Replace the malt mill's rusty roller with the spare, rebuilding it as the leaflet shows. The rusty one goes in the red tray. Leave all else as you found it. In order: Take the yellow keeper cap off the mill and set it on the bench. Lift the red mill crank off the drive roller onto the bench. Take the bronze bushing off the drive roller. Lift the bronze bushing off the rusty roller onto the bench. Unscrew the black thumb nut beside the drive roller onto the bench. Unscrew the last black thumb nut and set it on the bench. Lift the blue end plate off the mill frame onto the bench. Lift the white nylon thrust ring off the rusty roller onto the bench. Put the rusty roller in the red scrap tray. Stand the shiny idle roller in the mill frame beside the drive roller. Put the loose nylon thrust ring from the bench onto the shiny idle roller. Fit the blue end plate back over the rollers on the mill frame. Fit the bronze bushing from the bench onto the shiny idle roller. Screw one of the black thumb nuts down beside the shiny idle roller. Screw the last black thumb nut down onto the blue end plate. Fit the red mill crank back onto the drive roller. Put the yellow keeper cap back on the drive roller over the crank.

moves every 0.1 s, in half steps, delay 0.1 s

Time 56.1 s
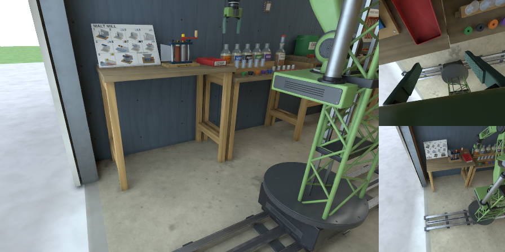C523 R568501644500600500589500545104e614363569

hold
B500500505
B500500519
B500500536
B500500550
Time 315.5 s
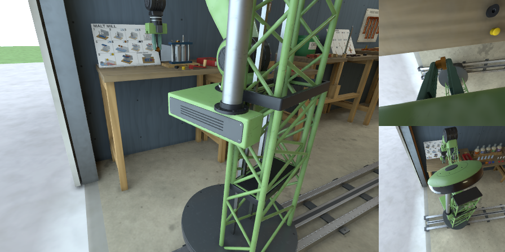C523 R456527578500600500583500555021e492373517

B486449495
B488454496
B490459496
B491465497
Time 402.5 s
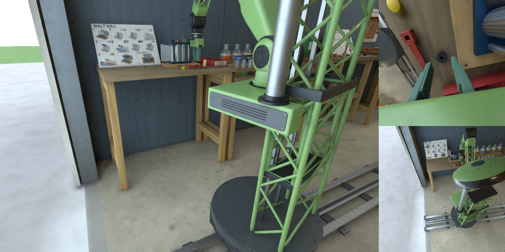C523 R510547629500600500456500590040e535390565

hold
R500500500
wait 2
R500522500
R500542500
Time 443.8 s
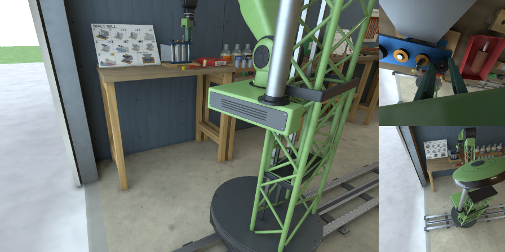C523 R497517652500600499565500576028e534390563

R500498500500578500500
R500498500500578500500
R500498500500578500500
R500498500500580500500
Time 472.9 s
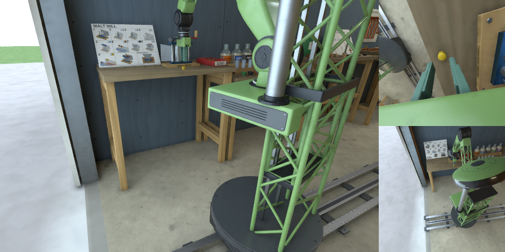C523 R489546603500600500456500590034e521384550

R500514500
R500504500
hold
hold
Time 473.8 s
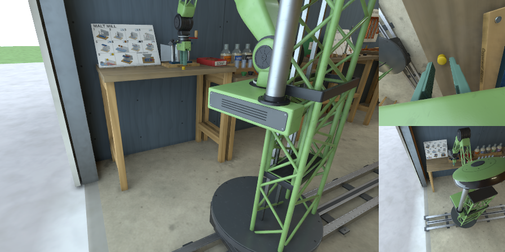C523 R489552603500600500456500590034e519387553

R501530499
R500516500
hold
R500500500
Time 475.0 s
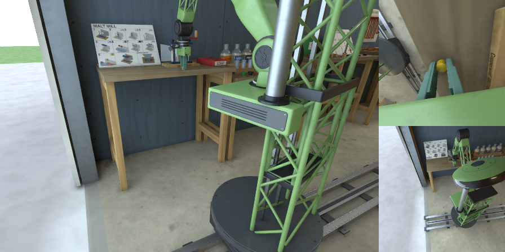C523 R489558603500600500456500590021e517392558

R500452500
R500424500
R501406501
R501398504
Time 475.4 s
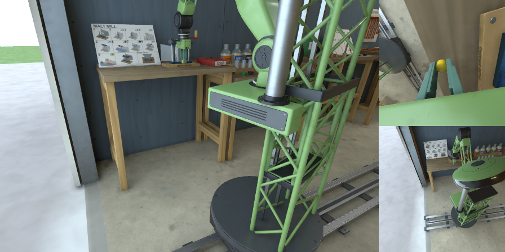C523 R489545603500600500456500590021e520386552

R498398510
R498400518
R500402530
R498410545
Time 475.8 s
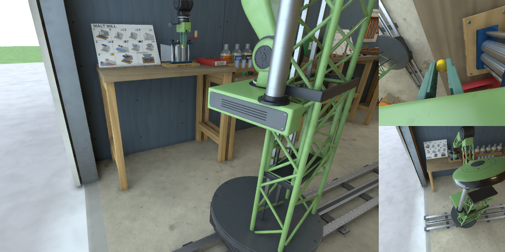C523 R489522607500600500456500590021e528375540

R498418559
R497432573
R497446585
R496462593
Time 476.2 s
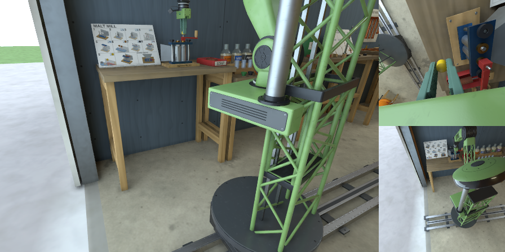C523 R488505621500600500456500590021e533373538

R496476599
R497494600
R496510590
R496528558
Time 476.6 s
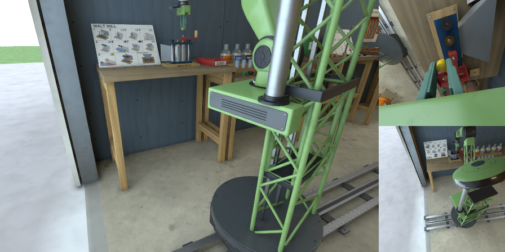C523 R488500642500600500456500590021e532380549

R499538525
R501524507
R500508500
hold
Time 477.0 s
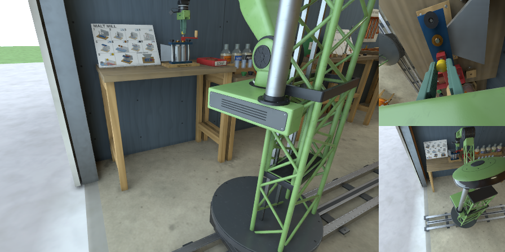C523 R488506648500600500456500590021e531385557

R500502500
hold
R500500500
R499504499
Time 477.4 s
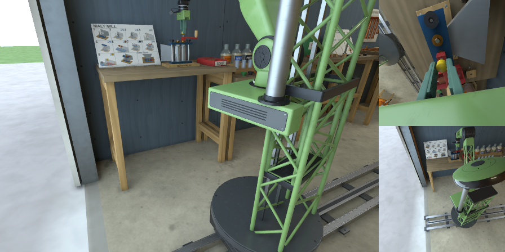C523 R488506648500600500456500590021e531385557

R500514500
R500522500
R500524500
R500522500
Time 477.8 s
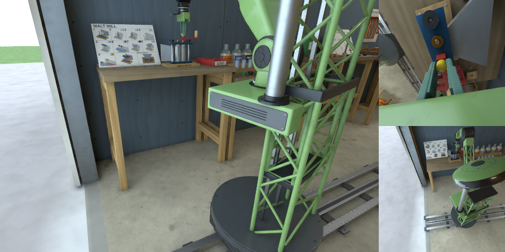C523 R488510648500600500456500590021e530386558

R500524500
R500528500
R500528500
hold
hold
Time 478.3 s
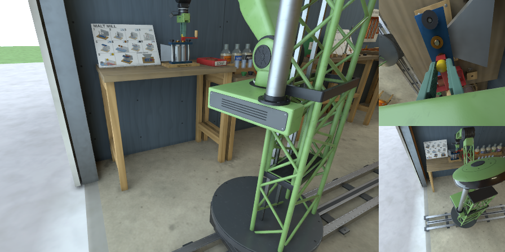C523 R487510648500600501456499590021e530387558

R500512500
R500500500
R500498500
hold
R500496500
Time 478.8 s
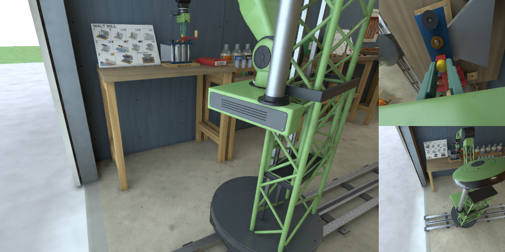C523 R487510648500600500456500590021e530387558

hold
hold
R500498500
R500500500500498500512
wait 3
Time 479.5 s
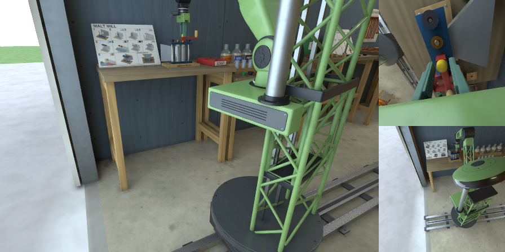C523 R487510648500600500456500590033e530387558

R501498499
R501478499
R502452496
R511432479
R521424458
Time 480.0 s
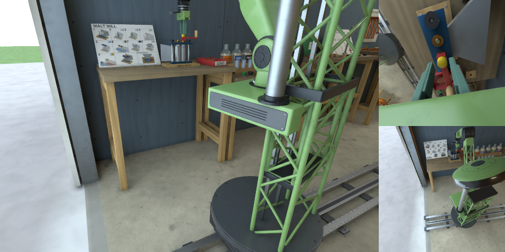C523 R488505647500600500456500590033e531385556

R528420444
R526428443
R523446451
R517462465
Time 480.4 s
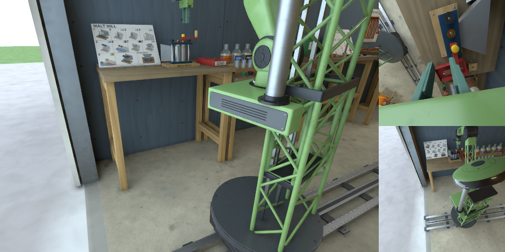C523 R493488636500600501456499590033e537374542

R509482483
hold
hold
hold
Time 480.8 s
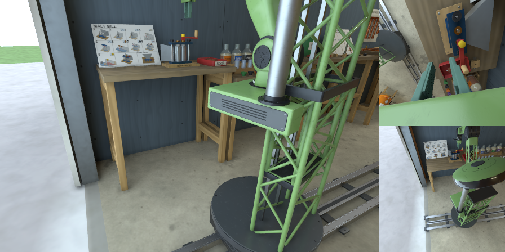C523 R495483632500600500456500590033e540370537

hold
hold
hold
hold
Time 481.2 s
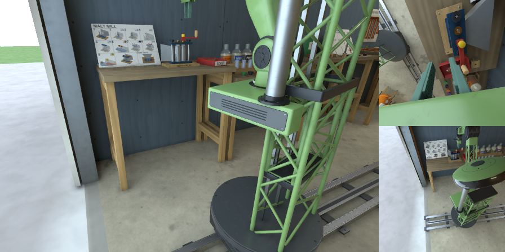C523 R495483632500600500456500590033e540370537

hold
hold
hold
hold
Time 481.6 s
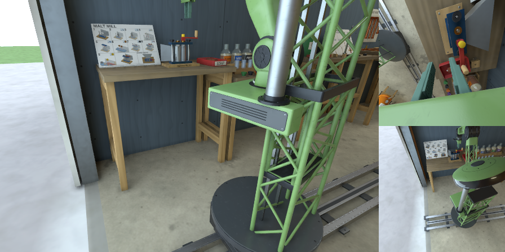C523 R495483632500600500456500590033e540370537

done
